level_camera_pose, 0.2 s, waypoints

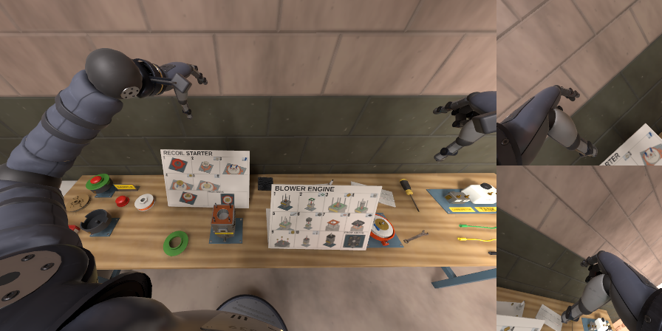R 423 212 306, 14 87 48, 23 -50 84, 70, tips 15 -13 123, 15 101 125, 6 43 74, -10 40 66, -22 39 59. L -152 212 473, 14 87 48, -24 50 -83, 96, tips 15 12 123, 24 -106 124, 7 -107 125, -10 -40 66, -21 -39 60. Base. Camera 1626, 0 72 69, 100 0 0
R606553327514587548523450584070t500500500i500500500m500500500r500500500l500500500 L462553368514587548476550417096t500500500i500500500m500500500r500500500l500500500 B500500500

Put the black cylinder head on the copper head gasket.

R606553326514587548523450584070i500504498r500500499 Li499500500 B500500450
